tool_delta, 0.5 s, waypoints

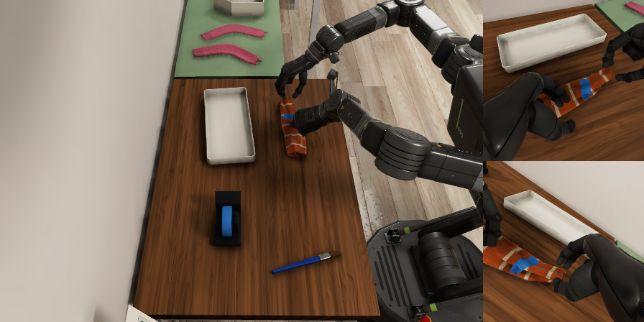R 150 1014 1233, -14 96 -24, -97 -19 -17, 23, tips 15 29 123, 24 67 125, 6 67 124, -10 40 65, -22 39 59. L 199 1016 1097, 17 83 53, 98 -18 -3, 30, tips 15 -24 125, 24 -69 125, 6 -69 125, -10 -40 66, -21 -39 60. Base. Camera 1078, -1 74 68, 100 1 0

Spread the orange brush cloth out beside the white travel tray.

R502484506467495494505t500496501i500501500m500501501r500500500l500500501 L508497523501500500500t500500500m500500500r500500500l500500499 B500500500
